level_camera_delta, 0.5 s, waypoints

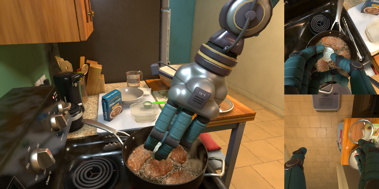R 631 64 917, 0 100 0, -98 0 -20, 202, tips 0 -119 232, 37 116 235, 0 116 235, -37 116 235. L 60 319 407, -39 92 10, 27 1 96, 29, tips 0 10 228, 37 -39 235, 0 -47 241, -37 35 156. Camera 421, -1 40 92, 100 2 0

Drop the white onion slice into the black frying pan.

R501500500 L501536502501500500485t500485493i500500501m500525494r500500500
